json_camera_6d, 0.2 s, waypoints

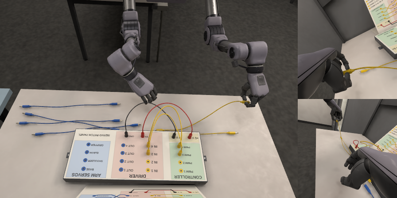R 1 -25 944, 18 42 89, 74 54 -40, 31, tips 15 24 124, 23 70 125, 5 70 125, -13 71 122, -33 71 109. L 417 19 878, -11 69 71, -27 -71 65, 0, tips 15 -35 108, 22 -55 110, 5 -44 64, -12 -42 57, -28 -39 52. Base. Camera 839, 4 -61 -79
{"right": {"position": [0.001, -0.025, 0.944], "rotation": [0.647, -0.730, 0.220, 0.741, 0.536, -0.405], "gripper": 0.031, "thumb": [0.015, 0.024, 0.124], "index": [0.023, 0.070, 0.125], "middle": [0.005, 0.070, 0.125], "ring": [-0.013, 0.071, 0.122], "little": [-0.033, 0.071, 0.109]}, "left": {"position": [0.417, 0.019, 0.878], "rotation": [-0.957, 0.119, -0.264, -0.268, -0.710, 0.651], "gripper": 0.000, "thumb": [0.015, -0.035, 0.108], "index": [0.022, -0.055, 0.110], "middle": [0.005, -0.044, 0.064], "ring": [-0.012, -0.042, 0.057], "little": [-0.028, -0.039, 0.052]}, "base": [0.000, 0.000, 0.000]}

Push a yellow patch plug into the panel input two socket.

{"right": {"position": [0.001, -0.024, 0.944], "rotation": [0.648, -0.730, 0.220, 0.741, 0.536, -0.405], "gripper": 0.031, "thumb": [0.015, 0.024, 0.124], "index": [0.022, 0.070, 0.125], "middle": [0.005, 0.070, 0.125], "ring": [-0.013, 0.071, 0.122], "little": [-0.033, 0.071, 0.109]}, "left": {"position": [0.385, -0.018, 0.853], "rotation": [-0.970, 0.017, -0.242, -0.184, -0.697, 0.693], "gripper": 0.000, "thumb": [0.018, -0.053, 0.099], "index": [0.021, -0.038, 0.097], "middle": [0.005, -0.044, 0.063], "ring": [-0.012, -0.042, 0.057], "little": [-0.027, -0.040, 0.051]}, "base": [0.000, 0.000, 0.000]}
